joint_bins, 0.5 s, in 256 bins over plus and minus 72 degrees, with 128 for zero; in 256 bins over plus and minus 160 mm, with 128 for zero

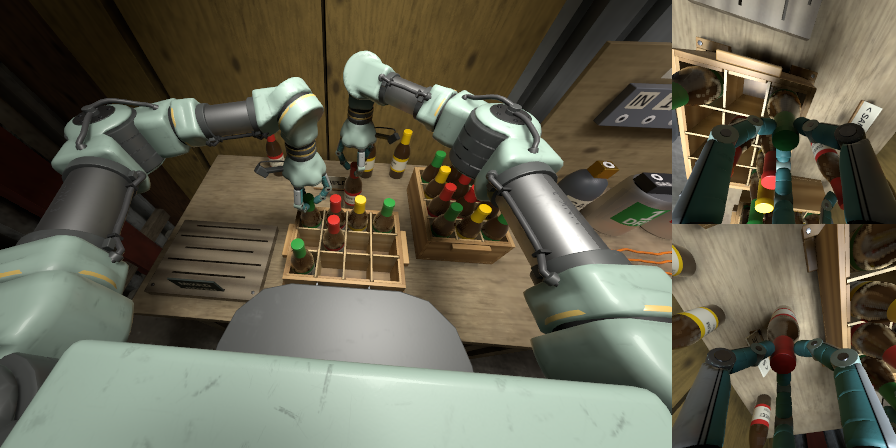R joints 88 3 -87 54 123 -111 -49, 612 -13 185, 0 0 -100, -71 71 0, 26, tips 0 -21 146, 18 11 146, -18 10 147. L joints 87 29 -86 107 -131 115 85, 469 103 191, 2 1 -100, 71 71 2, 22, tips 0 21 145, 16 -9 144, -15 -9 144. Torso joints 384. Base. Camera 97 6 628, 57 4 -82, 7 -100 0

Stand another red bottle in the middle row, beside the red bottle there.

128 128 128 129 128 128 129 10 128 145 120 110 117 116 146 117 117 139 130 131 125 133 135 123 90 128 139 129 140 121 129 117 122 129 128 128 128 128
